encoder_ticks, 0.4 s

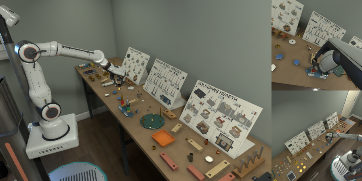R joints -23 -7 122 -25 33 29, 547 209 190, 0 14 -99, 100 0 0, 9, tips 21 46 176, 22 87 178, 10 64 89, -14 61 79, -31 60 72. Torso joints 457. Base. Camera 299 -1078 827, 25 84 -48, 95 -31 -7
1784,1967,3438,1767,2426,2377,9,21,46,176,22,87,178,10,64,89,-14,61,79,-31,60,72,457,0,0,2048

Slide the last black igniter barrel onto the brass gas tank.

1729,1962,3415,1502,2603,2727,0,20,53,174,23,82,177,9,64,89,-14,62,79,-31,60,72,457,0,0,2048
